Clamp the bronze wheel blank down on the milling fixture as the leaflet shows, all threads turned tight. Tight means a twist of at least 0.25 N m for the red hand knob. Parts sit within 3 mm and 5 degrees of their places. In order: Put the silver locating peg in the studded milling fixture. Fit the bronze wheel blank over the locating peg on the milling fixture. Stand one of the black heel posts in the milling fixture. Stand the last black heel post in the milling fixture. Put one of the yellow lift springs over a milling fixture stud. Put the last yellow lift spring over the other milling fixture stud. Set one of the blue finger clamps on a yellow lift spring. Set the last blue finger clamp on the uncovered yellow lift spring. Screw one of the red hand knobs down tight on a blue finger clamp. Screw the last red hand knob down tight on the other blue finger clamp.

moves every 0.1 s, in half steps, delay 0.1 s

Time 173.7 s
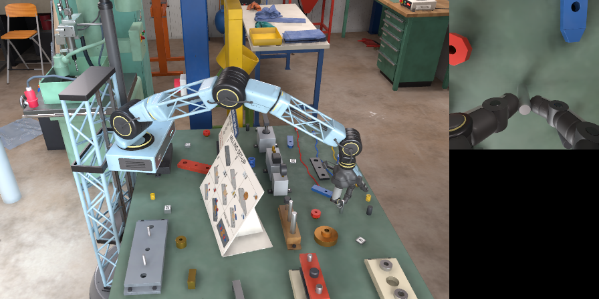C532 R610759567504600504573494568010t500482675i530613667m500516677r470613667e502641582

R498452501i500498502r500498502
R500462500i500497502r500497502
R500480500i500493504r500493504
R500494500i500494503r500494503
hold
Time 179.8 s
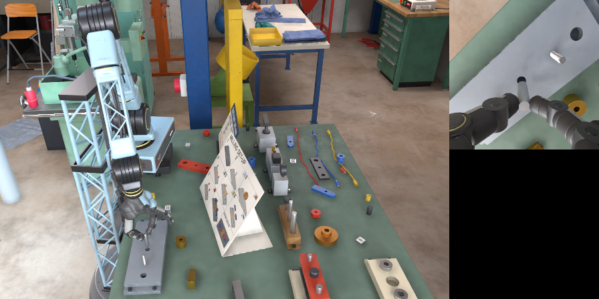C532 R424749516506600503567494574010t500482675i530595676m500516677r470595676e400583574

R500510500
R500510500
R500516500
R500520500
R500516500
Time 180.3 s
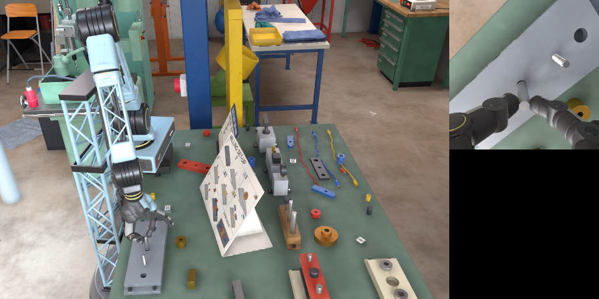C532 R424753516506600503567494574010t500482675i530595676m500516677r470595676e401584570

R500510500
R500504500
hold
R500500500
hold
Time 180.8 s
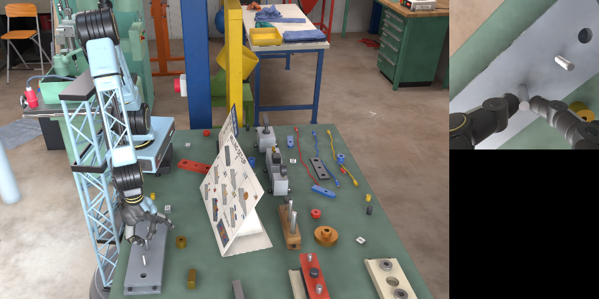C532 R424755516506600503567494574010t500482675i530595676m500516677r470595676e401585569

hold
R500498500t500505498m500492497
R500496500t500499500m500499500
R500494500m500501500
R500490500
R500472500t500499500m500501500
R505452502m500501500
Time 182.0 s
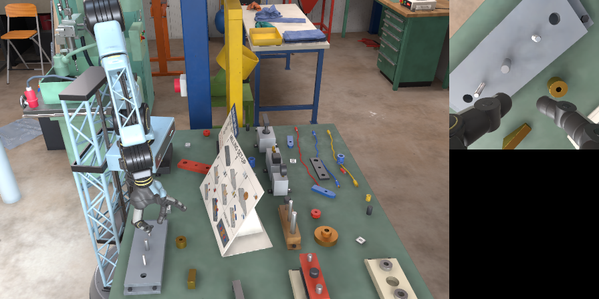C532 R440732518506600502567494574040t500467676i530619662m500531678r470619662e405577586

R591424503t500487500i500507494m500512500r500507494
R590424501501502502500t500488500i500503497m500512500r500503497
R592426503t500488500i500503497m500512500r500503497
R594428502t500487500i500503497m500512500r500503497
R596430499t500487500m500512500
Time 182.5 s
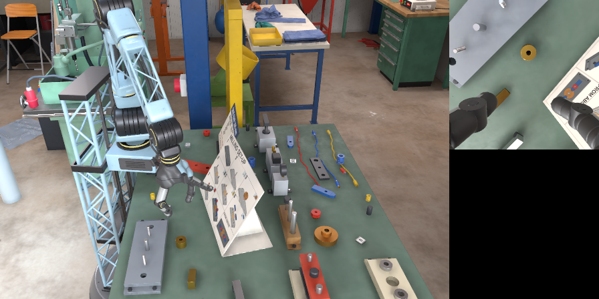C532 R463714518504600502568495573076t500450676i530621660m500549678r470621660e410575594

R597434499502502499500t500487500i500503497m500512500r500503497e512502498
R601438497t500489500i500503497m500510500r500503497
R603444497500502500500
R605448496i500503497r500503497
R610456498500502500500i500503497r500503497
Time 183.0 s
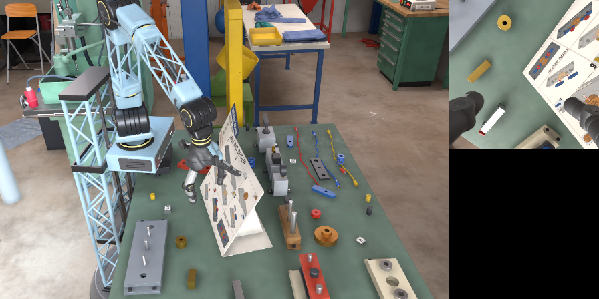C532 R486700518504600502569496572099t500438676i530619662m500560678r470619662e415576592

R612466498i500503497r500503497
R616478498500502500500i500503497r500506494
R617490500i500503497r500507494
R618504504499502498500
R617518504499502498500r500504497
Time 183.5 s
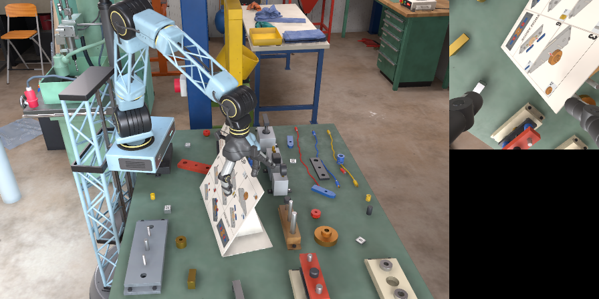C532 R515695518503600503570496571099t500438676i530616664m500560678r470622659e428583582

R613532506r500503497
R610542509500502500500i500506495
R604552511
R601558514497502499500e572550463
R597566516i500505496
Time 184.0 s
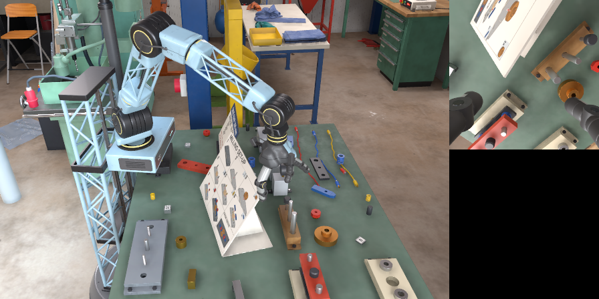C532 R542706520502600503572497569099t500438676i530618663m500560678r470625657e446594571

R596570518i500505496
R592574520499500498500i500505496
R589576521500502500500i500504496
R584578521
R584582521
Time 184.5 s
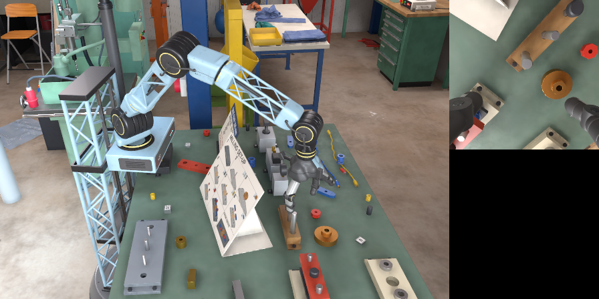C532 R565724525501600503573497568099t500438676i530623658m500560678r470625657e466610566

R583584523497500499500
R579584524
R573580525
R563572522499502498500
R544560516
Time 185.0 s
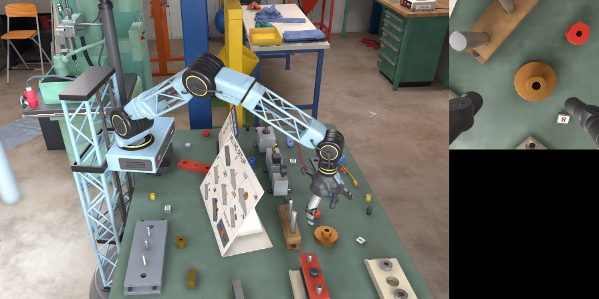C532 R584744531501600502573498568099t500438676i530624657m500560678r470625657e484627565

R527546509
R510526505
hold
hold
hold
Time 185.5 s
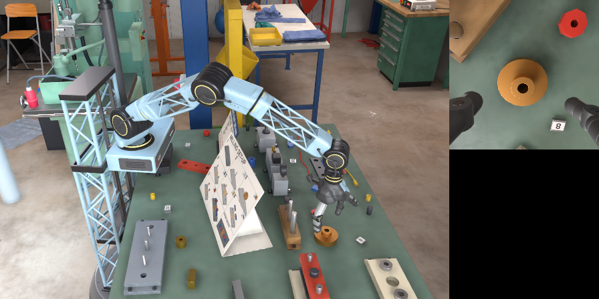C532 R587751532502600502574498568099t500438676i530624657m500560678r470625657e487632565

hold
R500522500
R499546498
R497562499
R499558498t500502500m500497500
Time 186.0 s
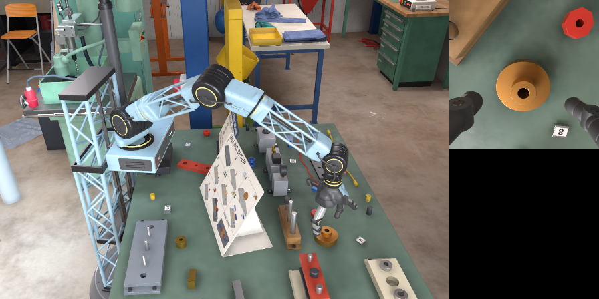C532 R587758532502600502574498568099t500438676i530624657m500560678r470625657e489635564

R498552501t500505500m500494500
R500548500
R500536500m500494500
R500524500m500494500
R500510500t500502500m500495500
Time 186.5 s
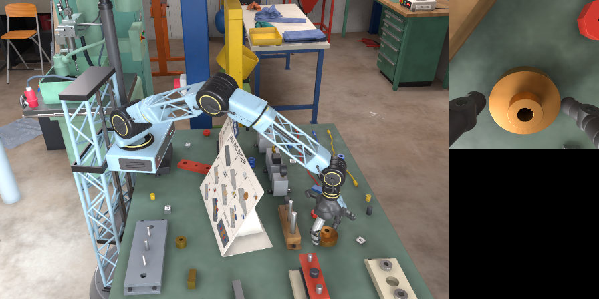C532 R587769532502600502574498568087t500442676i530624657m500552678r470625657e491641563

Rt500503500m500495500
Rt500503500m500500501
Rt500505500
Rt500505500
Rt500505500
Rt500505500m500500499
Rm500493499r500499501
Rt500513499i500495505m500477497r500494505
Rt500523496i500493506m500463493r500493506
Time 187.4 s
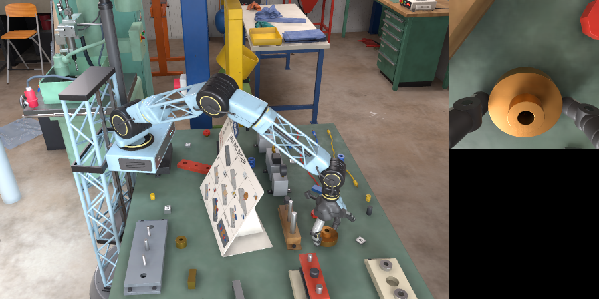C532 R587769532502600502574498568079t500449676i530624657m500551678r470624658e491641563

Rt500526495i500493506m500460491r500493506
Rt500529494i500492506m500459490r500492506
R500496500i500492506r500492506
R500492500t500528495i500492506r500492506
R500484500i500492505r500492505
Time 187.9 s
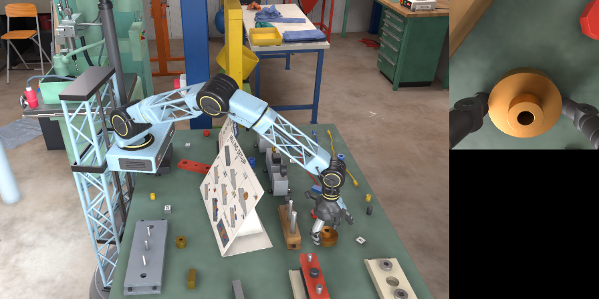C532 R587769532502600502574497567077t500450676i530611668m500550678r470611668e491641563

R500472500i500492505r500492505
R500460500i500493504m500458490r500492505
R500450500i500493504r500492504
R500448500
R500456500i500495502r500496502
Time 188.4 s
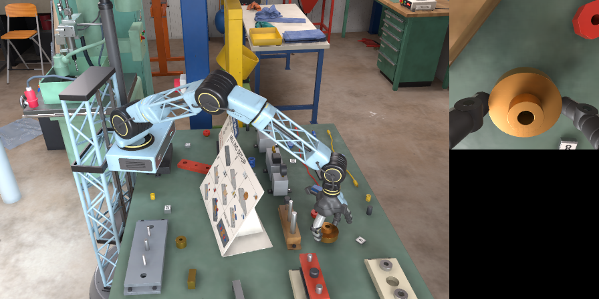C532 R587762532502600502574498568077t500450676i530601674m500550678r470599674e490637564

Ri500496502r500495502
R498486501
Ri500496502
hold
hold
hold
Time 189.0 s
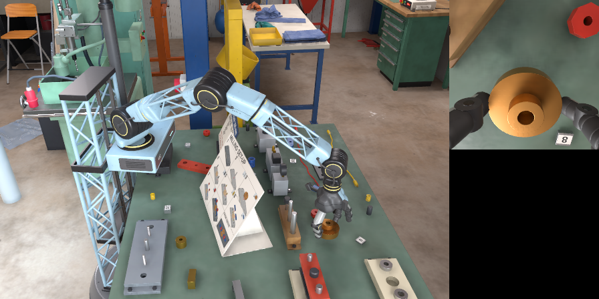C532 R587760532502600502574498568077t500450676i530595676m500550678r470595676e489636564

R491472488500502500500
R480454475500506500500
R462434454499510498500
R445430441500514500500
R433428433500516500500
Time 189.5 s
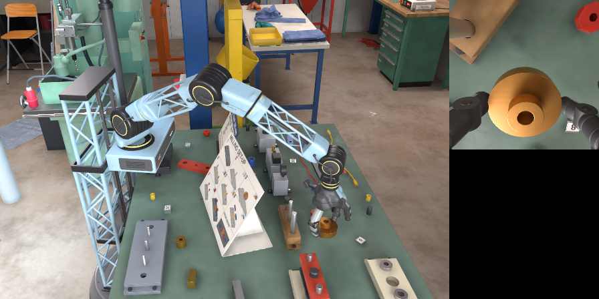C532 R581751524502600501578498563077t500449676i530595677m500550678r470595676e483630562

R424428432500518500500
R417432436500520500500
R410434441500520500500
R406442447500520500500e435446490
R401446451500522500500e433448492
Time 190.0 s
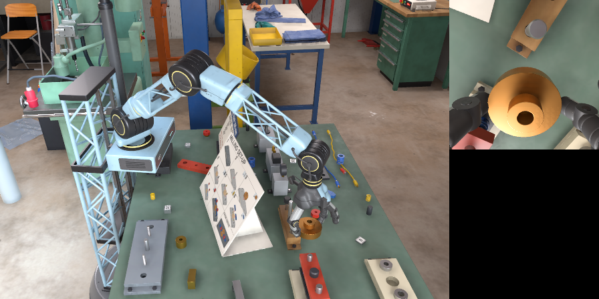C532 R561736508503600501587497549077t500449676i530595677m500550678r470595676e468616559

R398450458501522502500e434448500
R392454465501524502500e434448507
R389458470501524502500e435446513
R384464474500524500500e435448515
R384468478500524500500
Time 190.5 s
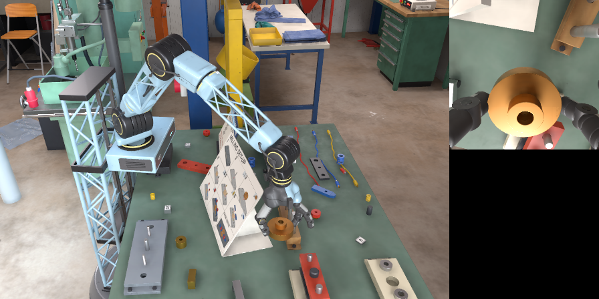C532 R534727499503600501595497531077t500449676i530595677m500550678r470595676e451603561

R383474487500526500500
R382478492500526500500
R380482497501526502500
R379486501501526502500
R381490507501526502500
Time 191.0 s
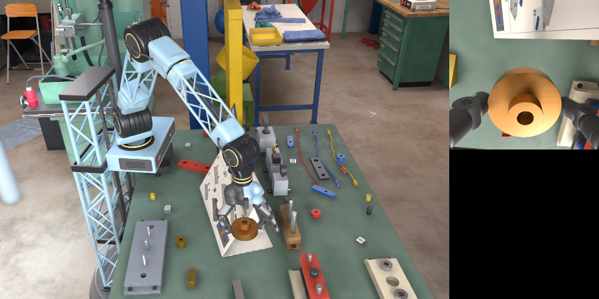C532 R505724497503600500600497509077t500449676i530595677m500550678r470595676e435592568

R381494513501524502500
R382496515500524500500
R382500520500522500500
R383502523500522500500
R385506529501520502500
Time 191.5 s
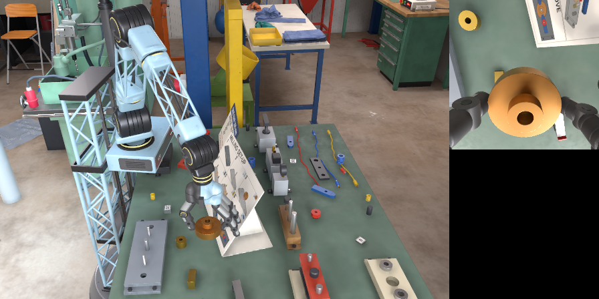C532 R475726501503600499599496488077t500449676i530595677m500550678r470595676e423584577

R385508529501520502500
R386512533501518502500
R387512535500518500500
R389516540500516500500
R392516541500514500500
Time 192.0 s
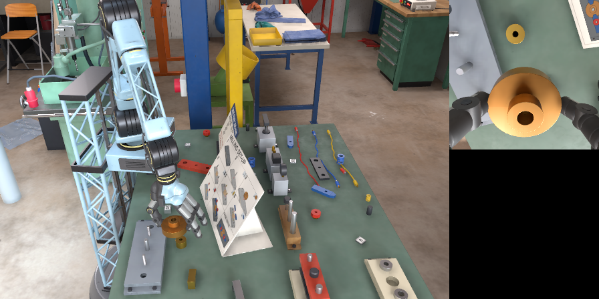C532 R444732510503600498596496471077t500449676i530595677m500550678r470595676e413579585

R398518541503514501500
R409516537503512501500
R434520528501508502500e480498503
R462520518501506502500e486502490
R488512507e497504491
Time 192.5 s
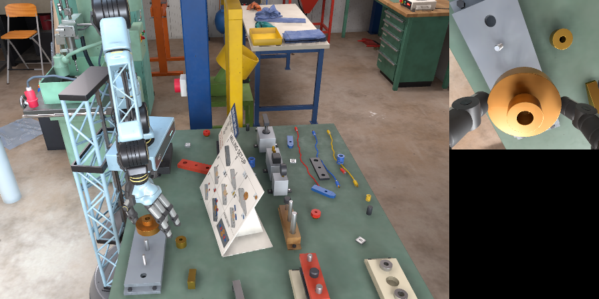C532 R428738517503600499593497464077t500449677i530595677m500550678r470595676e407577587

hold
R501490502
hold
hold
hold
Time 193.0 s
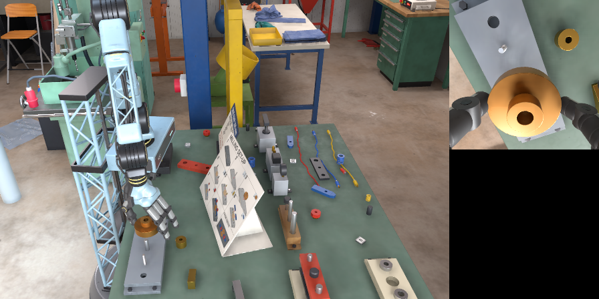C532 R427739517503600499593497463077t500449677i530595677m500550678r470595676e407577587

R497504499498500501500
R493514498
R489526498498500501500
R489528498
R489526500498500501500
R491522499
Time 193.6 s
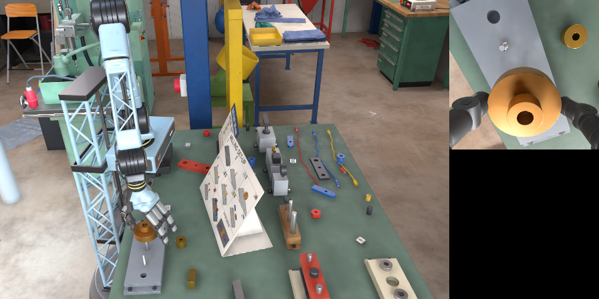C532 R425746517502600498593497463077t500449677i530595677m500550678r470595676e408580580

R496512499498500501500
R498506501
R501502502
R500504500
R500512500
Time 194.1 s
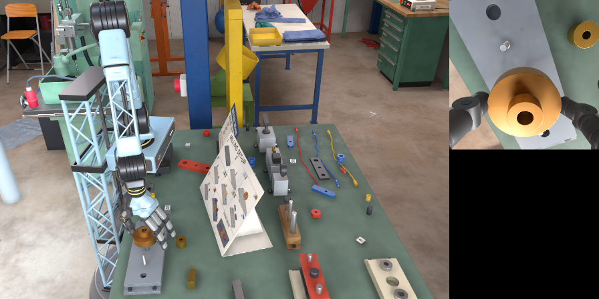C532 R425750517502600497593497463077t500449677i530595677m500550678r470595676e409582577

R500522500
R499528503
R500528500
R500526500
R500526500
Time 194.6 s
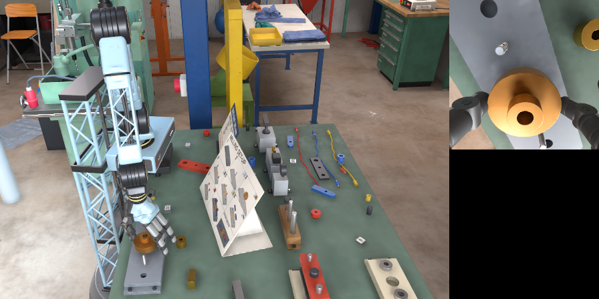C532 R425758516502600497593497463077t500449677i530595677m500550678r470595676e411586569

R499518503
R499508503
hold
hold
hold
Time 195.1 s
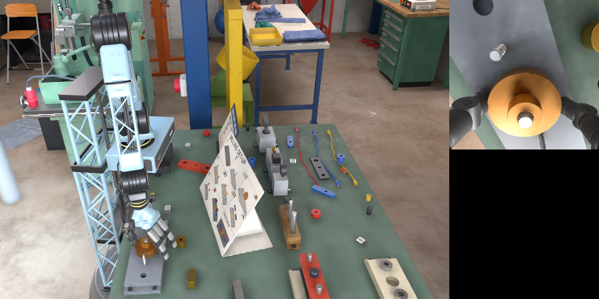C532 R425762516502600497593497463077t500449676i530595677m500550678r470595676e411587566

R500500500t500515498m500479497
R500498500t500499500m500499500
R500496500m500501500
R500490500
R499472503t500500501
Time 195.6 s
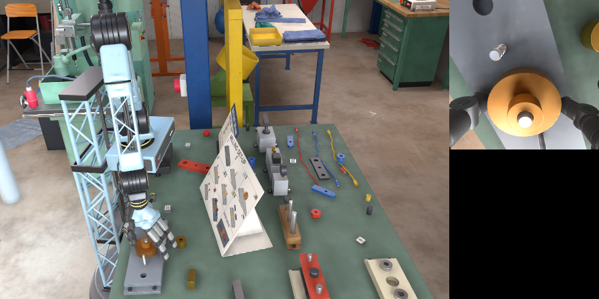C532 R425761516502600497593497463081t500447677i530595677m500552678r470595676e411587566

R499452503t500499500m500501500
R501442502t500498500m500502500
R500446500t500494500i500511494m500504500r500511494
R500466500t500490500i500517491m500507500r500517491
R500486500t500490500i500517490m500507500r500517490
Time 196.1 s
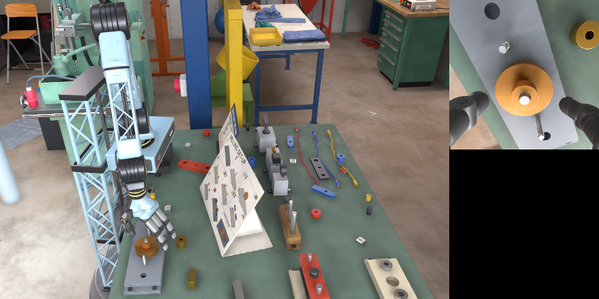C532 R424750516502600497593497464090t500442677i530604672m500556678r470603672e409581577

R500498500500500500500t500493499i500516489r500516490
Ri500512491r500513490
Rt500499499i500511491r500511492
Rt500501499
Rt500502500r500504497
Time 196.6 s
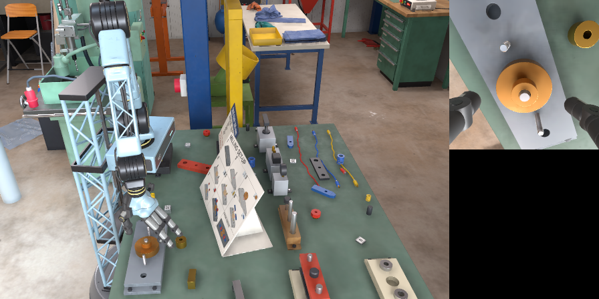C532 R424750516502600497593497464101t500436676i530623658m500560678r470624658e409581577

Ri500502498e509500501
Rt500501500
Re521500505
hold
Re524500506
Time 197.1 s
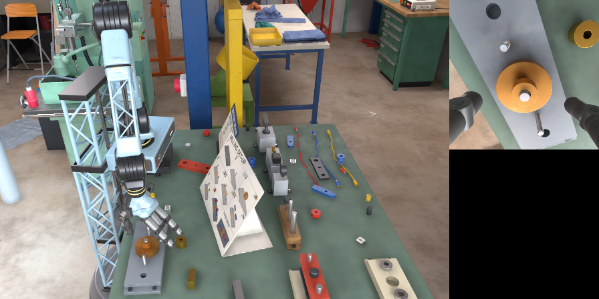C532 R424750516502600497593497464100t500437676i530624657m500560678r470624657e412581578

R500500500
Re523500504
Re523502504
Re524502506
Re521502505
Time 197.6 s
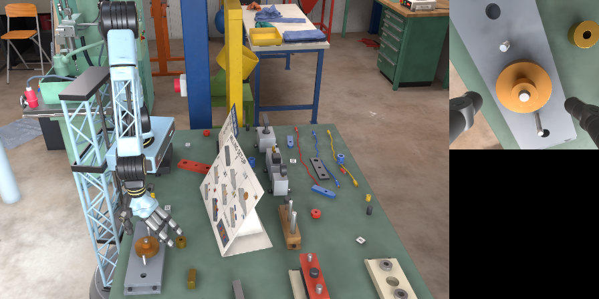C532 R425750516502600497593497464099t500437676i530624657m500560678r470624657e417582579

Re521500505
Re520500503
Re520502503
Re521502505
Re521502505
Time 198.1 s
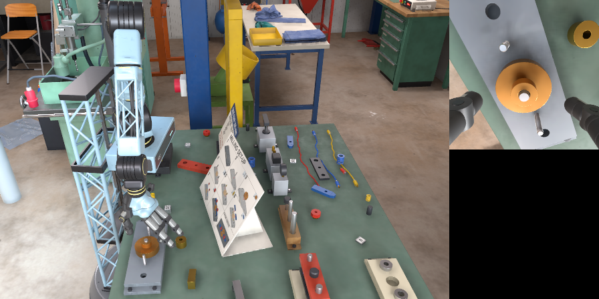C532 R424750516502600497593497464099t500437676i530624657m500560678r470624657e422582580

Re523502504
Re523502504
Re523504504
Re521504505
Re523504504
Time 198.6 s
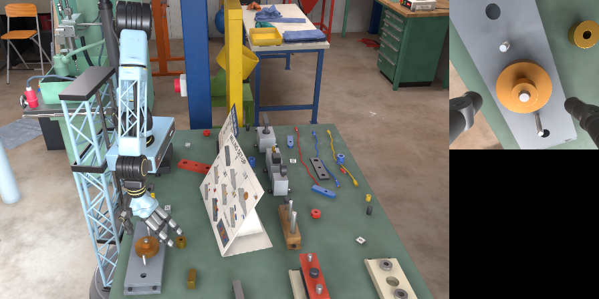C532 R424750516502600497593497463099t500437676i530624657m500560678r470624657e427583581

Re523504504
Re525504504
Re525504504
Re525504504
Re525506506
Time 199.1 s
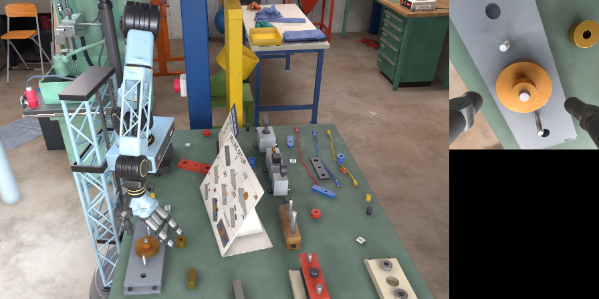C532 R424750516502600497593497463099t500437676i530624657m500560678r470624657e433584582

Re525506506
Re525506506
Re527506505
Re529508504
R501500502e530508506
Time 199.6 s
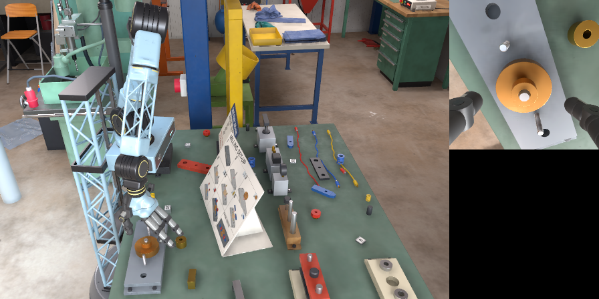C532 R424750516502600497593497463099t500437676i530624657m500560678r470624657e440585583

Re530510506
Re530510506
Re531512504
Re531512504
Re532512505
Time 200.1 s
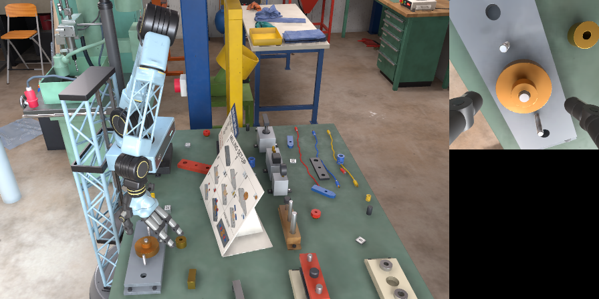C532 R424750516502600497593497463099t500437676i530624657m500560678r470624657e447588584

Re534514505
Re536516504
Re536516504
Re536518506
Re536518506
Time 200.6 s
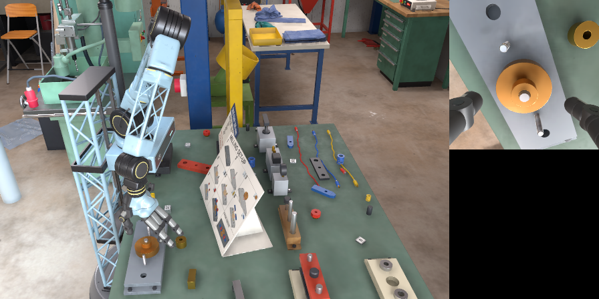C532 R424750516502600497593497463099t500437676i530624657m500560678r470624657e455592586

Re538520505
Re540522505
Re540524505
Re540524505
Re542526504
